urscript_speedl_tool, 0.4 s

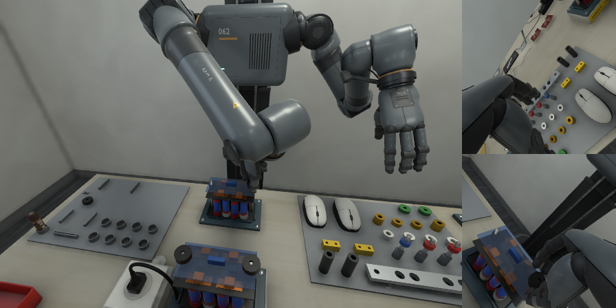R 44 330 408, 0 100 0, -19 0 98, 32, tips 17 22 124, 26 70 124, 6 71 124, -13 40 67. L 355 245 410, 28 96 10, 21 -16 96, 96, tips 17 13 122, 29 -106 123, 6 -107 125, -18 -107 121. Base. Camera 1190, -1 52 85, 100 2 0

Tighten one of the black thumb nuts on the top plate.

speedl(in_tool([0.000, -0.003, -0.002, -0.01, 0.00, -2.00]), a=5) # right
rq_move(173) # right
set_thumb([0.000, 0.000, 0.000]) # right
set_index([0.000, 0.000, 0.000]) # right
set_middle([0.000, 0.000, 0.000]) # right
set_ring([0.000, 0.000, 0.000]) # right
speedl(in_tool([0.000, 0.000, 0.000, 0.00, 0.00, 0.00]), a=5) # left
rq_move(0) # left
set_thumb([0.000, 0.000, 0.000]) # left
set_index([0.000, 0.000, 0.000]) # left
set_middle([0.000, 0.000, 0.000]) # left
set_ring([0.000, 0.000, 0.000]) # left
set_base([0.000, 0.000, 0.000])
